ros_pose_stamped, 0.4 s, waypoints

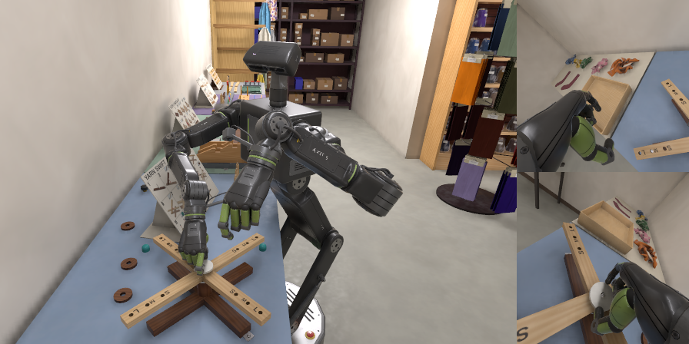R 440 227 120, -7 8 -99, 56 82 2, 30, tips 16 16 108, 16 79 109, 6 45 63, -10 43 56, -22 42 51. L 441 438 373, 0 0 -100, -90 -43 0, 38, tips 15 -11 114, 15 -83 115, 6 -43 74, -10 -40 66, -21 -39 59. Base. Camera 737 939 772, -51 -75 -42, -83 56 1
right_pose: {position: {x: 0.4399, y: 0.2272, z: 0.1196}, orientation: {x: -0.295, y: -0.954, z: -0.026, w: 0.045}}
right_gripper: {position: 0.0304}
right_thumb: {thumb_x: 0.0155, thumb_y: 0.0162, thumb_z: 0.1078}
right_index: {index_x: 0.0156, index_y: 0.0785, index_z: 0.1088}
right_middle: {middle_x: 0.0062, middle_y: 0.0446, middle_z: 0.0632}
right_ring: {ring_x: -0.0102, ring_y: 0.0429, ring_z: 0.0561}
right_little: {little_x: -0.0223, little_y: 0.0419, little_z: 0.0507}
left_pose: {position: {x: 0.4414, y: 0.4381, z: 0.3732}, orientation: {x: 0.846, y: -0.532, z: 0.002, w: 0.002}}
left_gripper: {position: 0.0375}
left_thumb: {thumb_x: 0.0150, thumb_y: -0.0107, thumb_z: 0.1139}
left_index: {index_x: 0.0149, index_y: -0.0831, index_z: 0.1150}
left_middle: {middle_x: 0.0061, middle_y: -0.0434, middle_z: 0.0739}
left_ring: {ring_x: -0.0099, ring_y: -0.0404, ring_z: 0.0660}
left_little: {little_x: -0.0212, little_y: -0.0393, little_z: 0.0595}
base: {forward: 0.0000, left: 0.0000, turn_left: 0.000}

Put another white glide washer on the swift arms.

right_pose: {position: {x: 0.4399, y: 0.2272, z: 0.1156}, orientation: {x: -0.295, y: -0.954, z: -0.023, w: 0.047}}
right_gripper: {position: 0.0155}
right_thumb: {thumb_x: 0.0152, thumb_y: 0.0262, thumb_z: 0.1057}
right_index: {index_x: 0.0170, index_y: 0.0685, index_z: 0.1058}
right_middle: {middle_x: 0.0061, middle_y: 0.0446, middle_z: 0.0640}
right_ring: {ring_x: -0.0103, ring_y: 0.0432, ring_z: 0.0565}
right_little: {little_x: -0.0220, little_y: 0.0419, little_z: 0.0507}
left_pose: {position: {x: 0.4413, y: 0.4385, z: 0.3732}, orientation: {x: 0.845, y: -0.535, z: 0.002, w: -0.002}}
left_gripper: {position: 0.0373}
left_thumb: {thumb_x: 0.0147, thumb_y: -0.0109, thumb_z: 0.1139}
left_index: {index_x: 0.0149, index_y: -0.0830, index_z: 0.1155}
left_middle: {middle_x: 0.0061, middle_y: -0.0433, middle_z: 0.0733}
left_ring: {ring_x: -0.0099, ring_y: -0.0396, ring_z: 0.0662}
left_little: {little_x: -0.0205, little_y: -0.0384, little_z: 0.0589}
base: {forward: 0.0003, left: -0.0004, turn_left: 0.000}
